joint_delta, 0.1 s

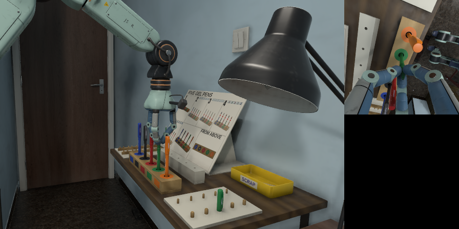R joints 9 15 97 2 57 -168, 468 -71 131, 0 1 -100, -92 38 0, 4, tips 0 -9 146, 10 6 147, -8 5 146. Torso joints 155. Base. Camera 31 -698 309, 60 79 -13, 79 -61 2

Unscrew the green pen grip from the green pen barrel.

R500500500500500500496t500502499i496497498m504498499
